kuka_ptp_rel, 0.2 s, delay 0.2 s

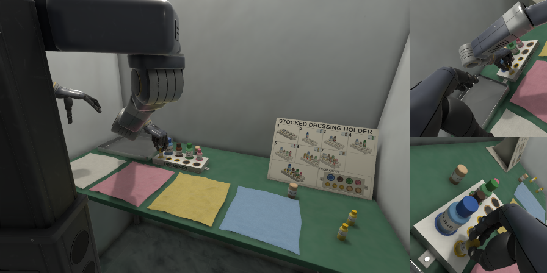R joints -35 57 39 32 -68 -99 109, 562 -111 82, -5 -3 -100, -9 -100 3, 7, tips 16 34 124, 24 56 126, 6 56 125, -10 43 56, -22 41 51. L joints 22 28 -1 117 54 -111 -36, 432 174 288, 16 -21 -97, -60 76 -26, 96, tips 15 12 123, 21 -106 124, 4 -106 125, -13 -107 122, -28 -104 102. Torso joints 639. Base. Camera -436 -315 541, 93 -2 -36, -1 -100 3

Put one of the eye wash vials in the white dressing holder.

R: GRIP(0.0)
